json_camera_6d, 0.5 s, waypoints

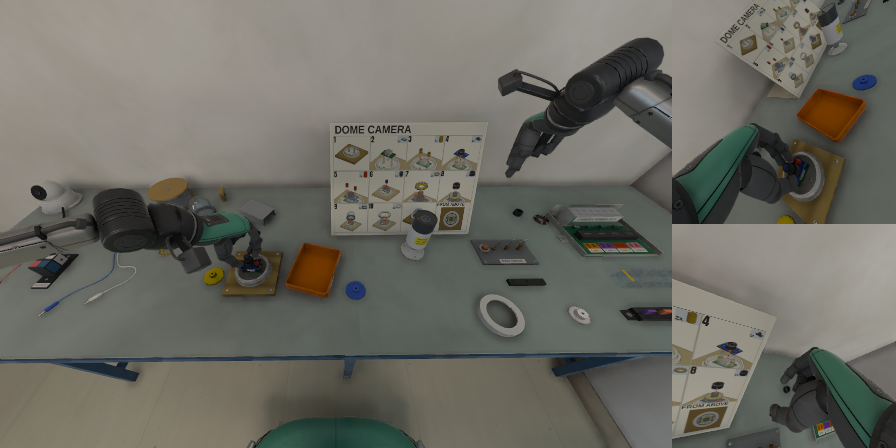R 387 -130 494, 0 67 74, 49 -64 58, 20, tips 14 23 125, 15 70 126, 6 44 74, -10 41 66, -21 39 59. L -193 69 476, 0 67 74, -57 61 -56, 20, tips 15 -29 125, 24 -64 125, 6 -64 125, -10 -41 66, -21 -39 59. Base. Head 0 32. Camera 1178, 0 -68 -74
{"right": {"position": [0.387, -0.130, 0.494], "rotation": [-0.869, -0.363, 0.336, 0.494, -0.644, 0.584], "gripper": 0.020, "thumb": [0.014, 0.023, 0.125], "index": [0.015, 0.070, 0.126], "middle": [0.006, 0.044, 0.074], "ring": [-0.010, 0.041, 0.066], "little": [-0.021, 0.039, 0.059]}, "left": {"position": [-0.193, 0.069, 0.476], "rotation": [0.824, 0.422, -0.378, -0.567, 0.608, -0.556], "gripper": 0.020, "thumb": [0.015, -0.029, 0.125], "index": [0.024, -0.064, 0.125], "middle": [0.006, -0.064, 0.125], "ring": [-0.010, -0.041, 0.066], "little": [-0.021, -0.039, 0.059]}, "base": [0.000, 0.000, 0.000], "head": [-0.001, 0.563]}

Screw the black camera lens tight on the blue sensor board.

{"right": {"position": [0.387, -0.130, 0.494], "rotation": [-0.869, -0.363, 0.335, 0.494, -0.644, 0.583], "gripper": 0.019, "thumb": [0.015, 0.022, 0.125], "index": [0.015, 0.070, 0.126], "middle": [0.006, 0.044, 0.073], "ring": [-0.010, 0.041, 0.066], "little": [-0.022, 0.039, 0.059]}, "left": {"position": [-0.190, 0.067, 0.477], "rotation": [0.926, -0.276, 0.258, 0.377, 0.688, -0.620], "gripper": 0.020, "thumb": [0.015, -0.029, 0.125], "index": [0.024, -0.064, 0.125], "middle": [0.006, -0.064, 0.125], "ring": [-0.010, -0.041, 0.067], "little": [-0.021, -0.039, 0.060]}, "base": [0.000, 0.000, 0.000], "head": [0.000, 0.563]}
